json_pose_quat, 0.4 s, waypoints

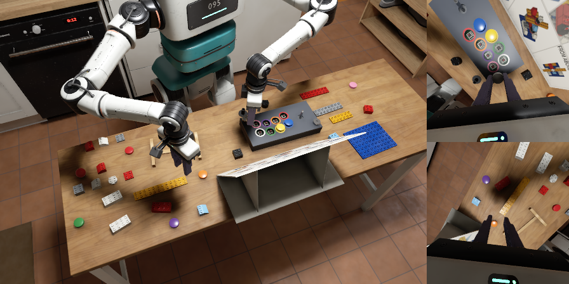R 459 -341 154, 0 0 -100, -98 -19 0, 34. L 396 -9 97, -1 0 -100, 74 -67 -1, 31. Base. Camera 928 -543 1046, -46 31 -83, 57 82 -1
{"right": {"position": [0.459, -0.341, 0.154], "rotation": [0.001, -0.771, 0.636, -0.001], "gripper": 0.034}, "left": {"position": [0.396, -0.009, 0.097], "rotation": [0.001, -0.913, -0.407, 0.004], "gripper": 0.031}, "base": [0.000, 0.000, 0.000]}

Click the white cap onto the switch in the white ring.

{"right": {"rotation": [0.000, -0.772, 0.636, -0.001]}, "left": {"position": [0.442, 0.007, 0.083], "rotation": [0.000, -0.913, -0.407, 0.000], "gripper": 0.021}}
